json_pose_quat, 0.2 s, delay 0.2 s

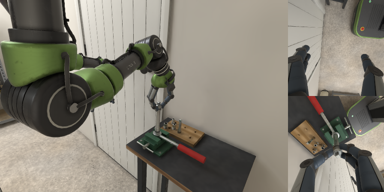R 437 -198 190, 1 9 -100, -85 52 4, 10, tips 0 -13 143, 12 16 146, -12 12 146. L 478 221 44, 0 0 -100, -100 0 0, 126, tips 0 75 145, 12 -74 147, -12 -74 147. Base. Camera -62 -494 485, 73 55 -40, 61 -80 1
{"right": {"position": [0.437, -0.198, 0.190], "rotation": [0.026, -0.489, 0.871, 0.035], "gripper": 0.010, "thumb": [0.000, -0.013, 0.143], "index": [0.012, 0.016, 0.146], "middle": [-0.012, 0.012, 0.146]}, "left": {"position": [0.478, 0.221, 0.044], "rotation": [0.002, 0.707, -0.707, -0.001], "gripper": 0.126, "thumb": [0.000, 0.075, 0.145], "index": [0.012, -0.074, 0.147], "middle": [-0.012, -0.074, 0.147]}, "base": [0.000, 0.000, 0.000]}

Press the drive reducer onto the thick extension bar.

{"right": {"position": [0.437, -0.198, 0.189], "rotation": [0.026, -0.491, 0.870, 0.034], "gripper": 0.015, "thumb": [0.000, -0.016, 0.143], "index": [0.012, 0.020, 0.146], "middle": [-0.012, 0.015, 0.146]}, "left": {"position": [0.477, 0.221, 0.044], "rotation": [0.001, 0.707, -0.707, -0.001]}}
